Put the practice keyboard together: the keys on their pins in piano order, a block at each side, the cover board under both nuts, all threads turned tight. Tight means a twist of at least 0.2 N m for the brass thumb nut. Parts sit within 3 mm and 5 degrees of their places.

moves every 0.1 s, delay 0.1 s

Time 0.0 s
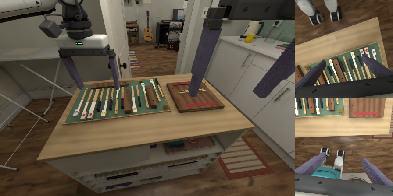C541 R540535295500600500600500497128e601481253 L453560336500600500400500503128e399505285 E501541

hold
R500497500 L500497500
R500490500e500491500 L500490500e500491500
R500482500e500482500 L500482500e500482500
R500477499e500478500 L500477500e500478500
R500475500e499478500 L500475500e501478500
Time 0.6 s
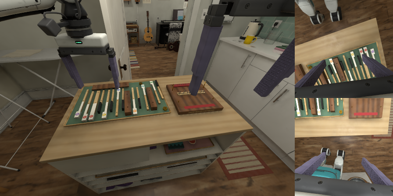C541 R540534295500600500600500497128e601482253 L453559336500600500400500503128e399506285 E501541

R500477500e499479500 L500477500e501478500
R500481500e500480500 L500481500e500480500
R500486500e501481500 L500486500e499482500
Re501488500 Le499490500
hold
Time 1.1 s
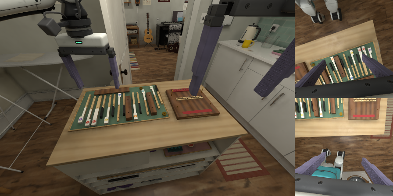C541 R540535295500600500600500497128e601481253 L453559336500600500400500503128e400506285 E501541

hold
hold
hold
R503503499
R508508498
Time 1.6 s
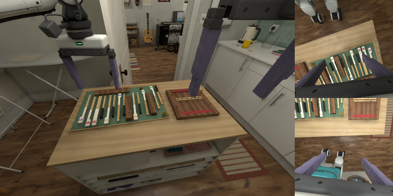C541 R540536295500600500600500497128e602481253 L453560336500600500400500503128e399505285 E501541

R515516497
R522523495
R527530493
R531534493e529523488
R533535492e530530489
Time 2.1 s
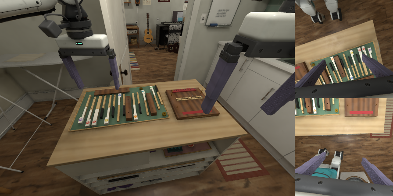C541 R551548292500600500600500497128e611488250 L453560336500600500400500503128e399505285 E501541

R533535492e530537490
R532534493
R529531493
R523525494500500499500
R518519496
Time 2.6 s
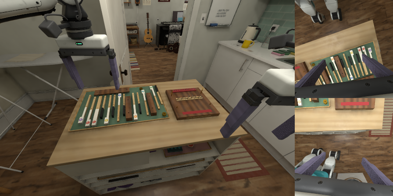C541 R568566288499600500600501497128e626507243 L453560336500600500400500503128e399505285 E501541

R511512498 L500500500
R506507498
hold
R501500500
hold
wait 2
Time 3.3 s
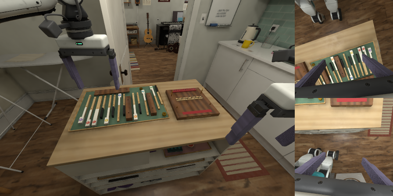C541 R573571287500600500600500497128e630513240 L453560336500600500400500503128e399505285 E501541

B500500497
B500500492
B500500485
B500500479
B500500473
L501500500 B500500468
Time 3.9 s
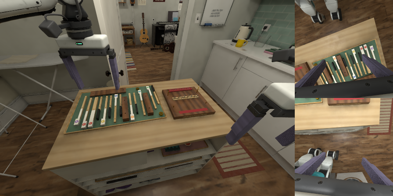C541 R573571287500600500600500497128e630513240 L453560336500600500400500503128e399505285 E501541

B500500463
B500500457
R501500499 B500500452
B500500447
B500500443
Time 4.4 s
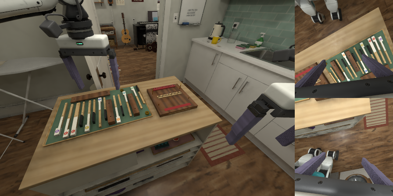C541 R573571287500600500600500497128e630514239 L454560336500600500400500503128e400505285 E501541

B500500438
B500500434
L501500500 B500500431
B500500428
B500500425
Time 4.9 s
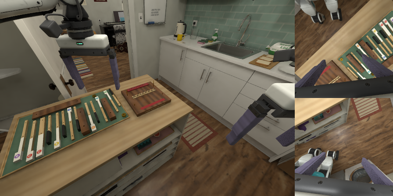C541 R573571287500600500600500497128e630514239 L454560336500600500400500503128e400505285 E501541

B500500422
B500500420
B500500419
B500500418
B500500417
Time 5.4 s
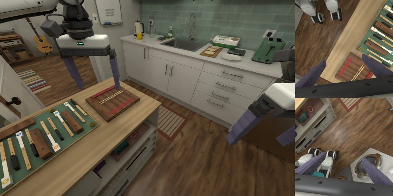C541 R573571287500600500600500497128e631514235 L454560336500600500400500503128e402505288 E501541

B500500416
B500500416
B500500417
B500500419
B500500420
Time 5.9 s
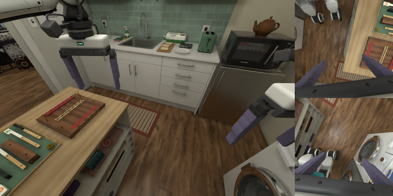C541 R573571287500600500600500497128e630514239 L454560336500600500400500503128e400505285 E501541

B500500421
B500500423
B500500426
B500500430
B500500433
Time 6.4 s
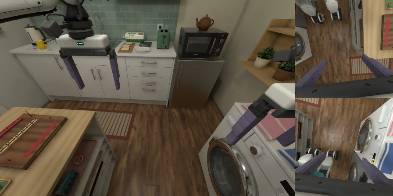C541 R573571287500600500600500497128e630514239 L454560336500600500400500503128e400505285 E501541

B500500437
B500500441
B500500445
B500500449
B500500455
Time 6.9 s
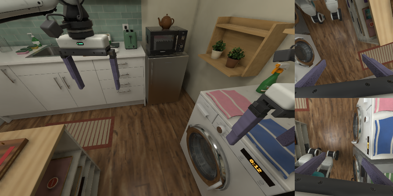C541 R573571287500600500600500497128e630514239 L454560336500600500400500503128e400505285 E501541

B500500460
L499500500 B500500465
B500500471
R499500500 B500500477
B500500483
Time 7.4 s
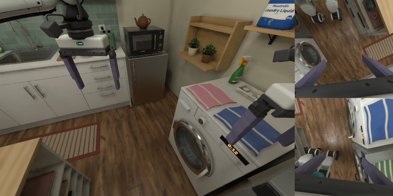C541 R573571287500600500600500497128e630514239 L454560336500600500400500503128e400505285 E501541

R499500501 L499500500 B500500489
B500500495
B501500501
B503500509
B506500517
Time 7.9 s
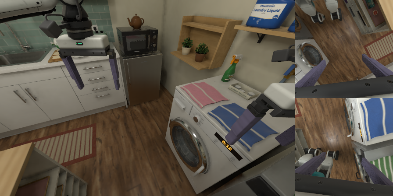C541 R572571287500600500600500497128e630513240 L453560336500600500400500503128e399505285 E501541

B509500524
L499500500 B511500532
L499500500 B514501539
B517501546
R499500501 B519501552
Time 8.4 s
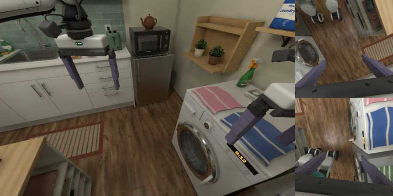C541 R572571287500600500600500497128e630513240 L453560336500600500400500503128e399505285 E501541

B520501558
L499500500 B522501564
R499500500 B524501569
B526502572
B527502575
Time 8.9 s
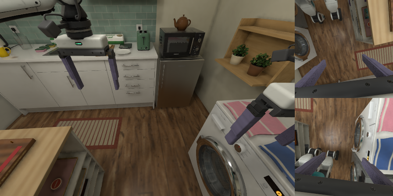C541 R572571287500600500600500497128e629513245 L453560336500600500400500503128e397505284 E501541

L499500499 B527502578
B528502580
B529502581
B529502581
B528502581
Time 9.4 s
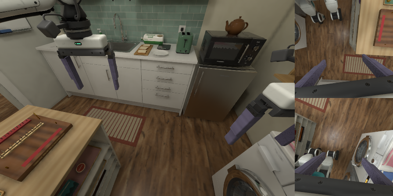C541 R572571287500600500600500497128e630513240 L453560336500600500400500503128e399505285 E501541

B528503580
B527502578
B526502575
B525502571
B524501567
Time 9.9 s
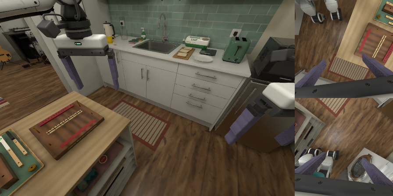C541 R572571287500600500600500497128e630513240 L453560336500600500400500503128e399505285 E501541

L500500500 B522501562
B520501557
B518501551
L500500500 B516501544
B513500537
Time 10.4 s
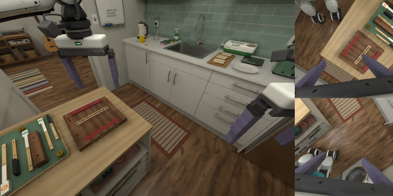C541 R572571287500600500600500497128e630513240 L453560336500600500400500503128e399505285 E501541

L501500500 B510500530
R501500499 B508500523
B505500515
R501500499 L501500500 B503500507
hold
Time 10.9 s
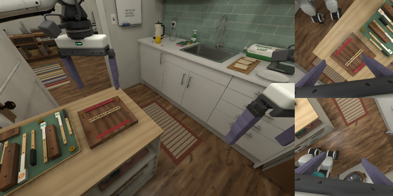C541 R572571287500600500600500497128e630513240 L453560336500600500400500503128e399505285 E501541

hold
hold
hold
E504500
E522502
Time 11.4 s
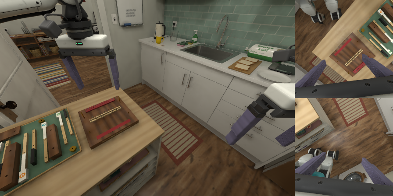C541 R573571287500600500600500497128e630514239 L453560336500600500400500503128e399505285 E501541

E553504
E586506
E612508
E624509
E619509
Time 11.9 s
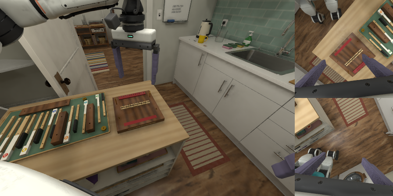C542 R589570255500600500591500459128e624513190 L497559345500600500408500540128e428505318 E523542

E598507
E565505
hold
hold
hold
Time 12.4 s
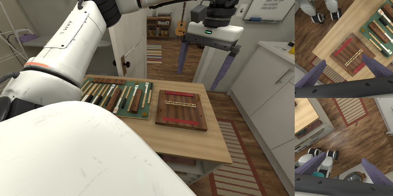C544 R591570216500600500567500425128e597512142 L545559336500600500433500574128e471504340 E548544

hold
hold
hold
L497501501500498500460
L492502503500494500460
L485504507500489500460
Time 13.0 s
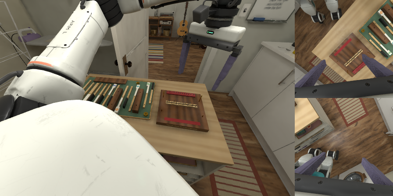C544 R591570215500600500566500425128e596512141 L544559336500600500432500573128e471504340 E548544

L478507510500484500500
L469509514500478500500
L462511517500473500460
L456513519500469500460
L453514520499467501460e455510501
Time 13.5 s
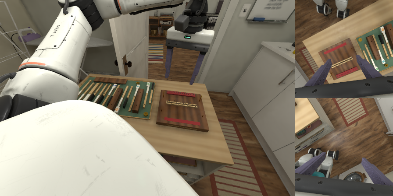C544 R591570215500600500566500425128e596512141 L529564343501600501409501540088e456507344 E548544

L452514520499466501460
L452513520500465501460
L452514521500465501460
L452514521500466501468
L452514521500466501500
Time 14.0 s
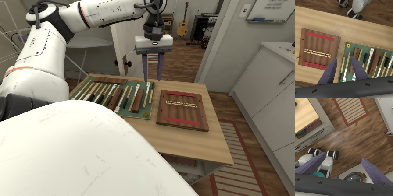C544 R591570215500600500566500425128e596512141 L502571355500600500403500475047e431516343 E548544

L452514521500465500500
L452514521500465501500
L452514521500466501500
L453514521500466501500
L452514521500465501500
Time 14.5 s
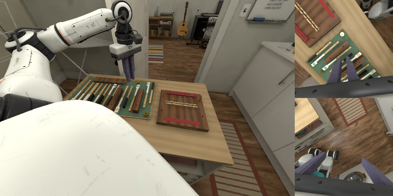C544 R591570215500600500566500425128e596512141 L475579367501600500440500420016e411531336 E548544

L452514521501465501500
L452514521501466501500
L452514521500466501500e486518485
L452514521500466501500e490518488
L453514521500466501500
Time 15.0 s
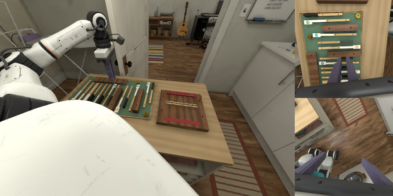C544 R591570215500600500566500425128e596512141 L449587378500600499503499400016e400542327 E548544

L453514522501465501500
L452514522501465501500
L452514522501466501500
L452514522501466501500e499504498
L453513522501466501500e502502502
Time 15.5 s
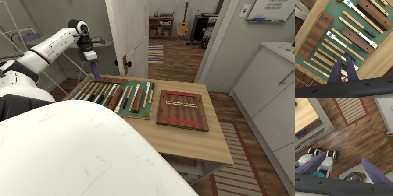C544 R591570215500600500566500425128e596512141 L422595390500600499564499423016e397546322 E548544

L454513522501466501500e504497505
L456513521501468501500
L462515519501472501500
L470518515501478501500
L480521511501486501500
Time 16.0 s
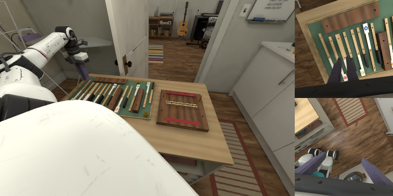C544 R591569215500600500566500425128e596512141 L398604400501600499596499473016e399544326 E548544

L490522507502493501500
L496516504
L499510502
L501504502500500500500
hold
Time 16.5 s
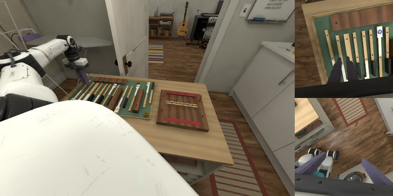C544 R591569215500600500566500425128e596512141 L394613403500600500599500483016e401542328 E548544

hold
hold
L498504499
L496510499
L493517500500499500500
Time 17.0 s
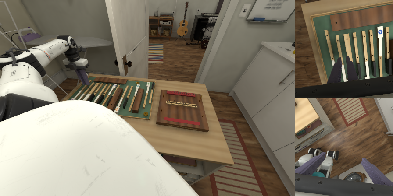C544 R591569215500600500566500425128e596512141 L393615402500600499599500483016e402542328 E548544

L492521500
L493521500501499500500
L496519500e504495505
L498515500
L499511501
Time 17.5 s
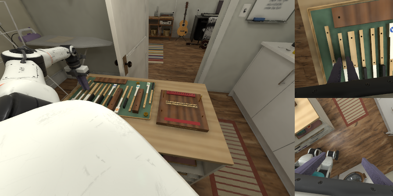C544 R591570215500600500566500425128e596513141 L390625402500600500599500485016e404541330 E548544

L500509501
L500506501
hold
hold
L500500500
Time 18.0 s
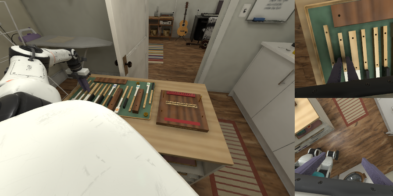C544 R591570215500600500566500425128e596513141 L390629403500600500599500484016e406539332 E548544

hold
L500500500500500500484
hold
hold
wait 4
L501495500
